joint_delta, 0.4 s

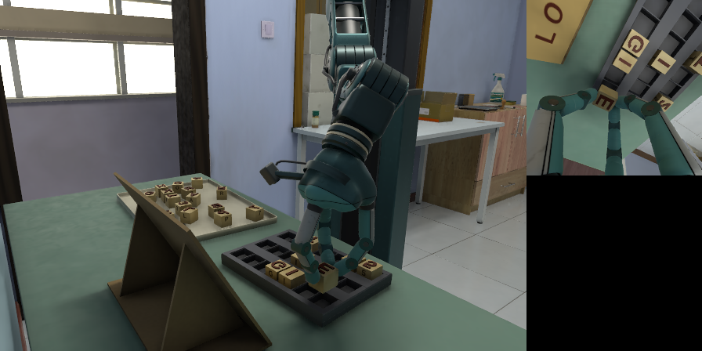R joints -40 42 50 -30 -66 -130, 545 324 72, -2 -1 -100, -100 8 1, 21, tips 0 -37 152, 9 5 152, -9 5 152. Torso joints 701. Base. Camera 960 600 332, -69 -68 -27, -70 71 1

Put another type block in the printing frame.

R502485509501518509485t500515496i494496496m507496496 B500500500
